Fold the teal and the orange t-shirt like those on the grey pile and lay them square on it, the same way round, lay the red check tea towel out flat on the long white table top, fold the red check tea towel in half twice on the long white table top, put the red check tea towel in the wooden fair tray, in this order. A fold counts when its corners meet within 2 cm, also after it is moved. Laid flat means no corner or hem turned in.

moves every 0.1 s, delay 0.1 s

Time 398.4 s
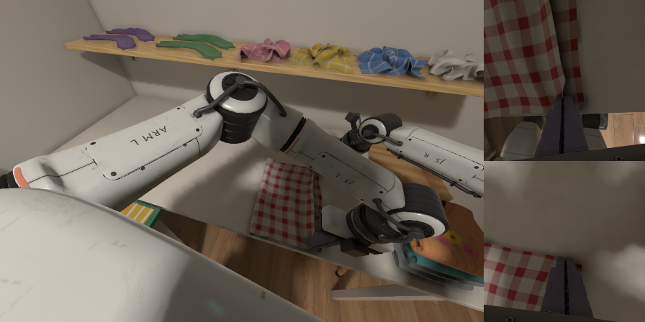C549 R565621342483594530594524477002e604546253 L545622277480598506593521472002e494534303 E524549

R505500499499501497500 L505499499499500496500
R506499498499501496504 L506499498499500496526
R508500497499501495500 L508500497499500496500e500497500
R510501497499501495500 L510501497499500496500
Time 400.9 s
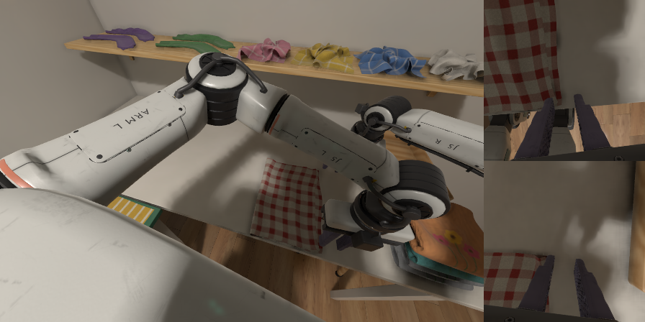C549 R577614338504598522593504464031e604538254 L554613275502600499598498478031e488529309 E524549

R500491499498506501500 L490488509500495499500
R500492498498506502500 L488489510500495499500
R501492499499507502504 L487490512499494499500
R501494499499510502500 L484493514499492499500
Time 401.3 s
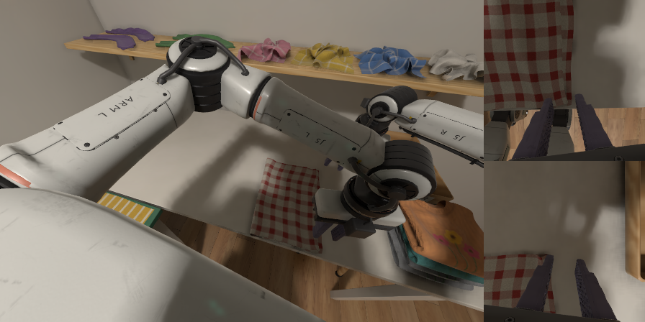C549 R577610337504598519589505455035e603536255 L549607279504600500599496486034e482525313 E524549

R500495499498513502500 L481495516499489499500
R499496499498515502500 L477496519499487500503
R499496500499516503503 L473496523499486500504
R498496500499516503500 L470497526499485500500
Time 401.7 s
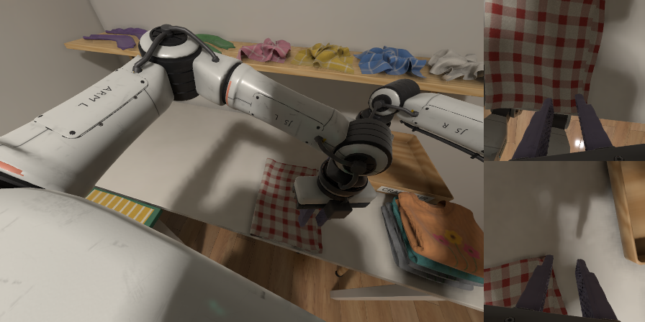C549 R577608337504599516578507438038e602535256 L540605287506600499600494503034e471523318 E524549

R497496499498516503500 L468497529499485500505
R497497499498517503500 L468497531499485501500e460495509
R498497500499517503503 L469497532498485501500e462495506
R498498500499517503500 L473497532499485500500
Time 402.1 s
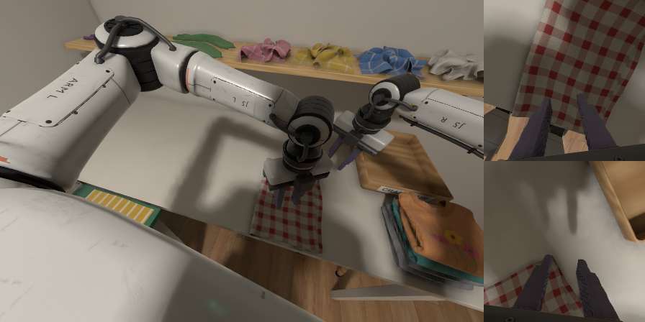C549 R576606336503599513559508420041e601535257 L526604300507600499596494526039e454522323 E524549

R497498500498517503500 L476498532499485500503
R496499500498517503500 L483499531499485500500
R496500500499517503500 L490500530499485500500
R498500500499515503500 L496500528498485500500
